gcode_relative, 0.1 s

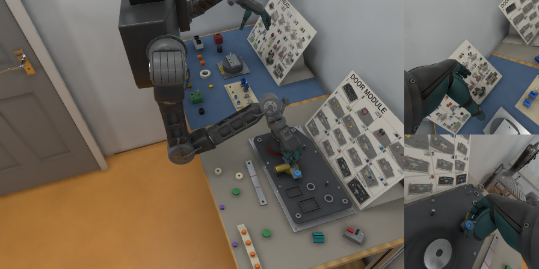R 426 -348 88, 1 -1 -100, 49 -87 1, 30, tips 15 25 124, 24 69 125, 6 71 125, -10 40 66. L 417 252 254, 0 -1 -100, -98 20 0, 96, tips 15 12 123, 21 -106 124, 4 -106 125, -13 -107 122. Base. Camera 110 -1035 1097, 1 64 -77, 99 -10 -8

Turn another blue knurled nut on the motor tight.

T1 G91 G1 X-0.7 Y0.0 Z0.6 A-0.4 B0.1 C11.9 S29.9
